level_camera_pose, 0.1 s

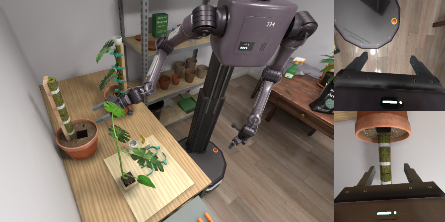R -290 630 626, -87 30 -40, 44 5 -90, 74. L 574 998 783, 7 96 27, 83 -20 51, 110. Base. Camera 1665, 5 68 73, 100 -8 0
R427658407413530460544505410074 L643750446507596527583480551110 B500500500

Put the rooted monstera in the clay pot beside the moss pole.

R436666406417537458547505412074 L644750446507596527583480551110
